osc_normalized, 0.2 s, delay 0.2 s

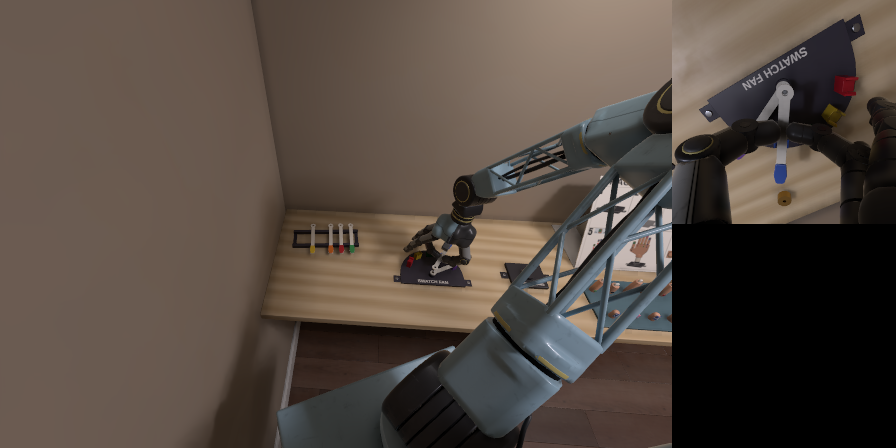R 477 -329 53, -1 11 -99, 82 58 5, 4, tips 0 -16 158, 30 101 174, 0 12 160, -30 100 173. Camera 15 177 869, 64 -22 -74, -32 -95 0

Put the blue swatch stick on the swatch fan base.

[0.002, 0.000, -0.020, 0.000, 0.000, 0.000, 1.00, 0.000, 0.000, 0.000, 0.000, 0.000, 0.000, 0.000, 0.000, 0.000, 0.000, 0.000, 0.000]
